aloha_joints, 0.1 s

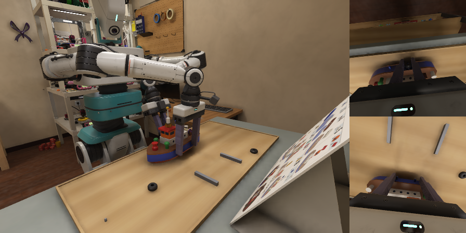R joints 94 -1 -106 55 -74 82 52, 524 8 866, -9 0 -100, 3 -100 0, 84. L joints 94 18 -109 126 -119 82 -67, 384 42 855, 40 1 -92, -2 100 0, 25. Torso joints 338. Base. Camera 890 -450 1161, -65 70 -29, 74 67 -3
[1.644, 0.317, -1.895, 2.190, -2.082, 1.436, -1.164, 0.20, 1.636, -0.009, -1.853, 0.969, -1.283, 1.432, 0.901, 0.66, 0.338, 0.000, 0.000, 0.000]

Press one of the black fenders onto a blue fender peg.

[1.642, 0.320, -1.906, 2.169, -2.128, 1.435, -1.166, 0.00, 1.623, -0.020, -1.849, 0.968, -1.258, 1.459, 0.869, 0.66, 0.338, 0.000, 0.000, 0.000]
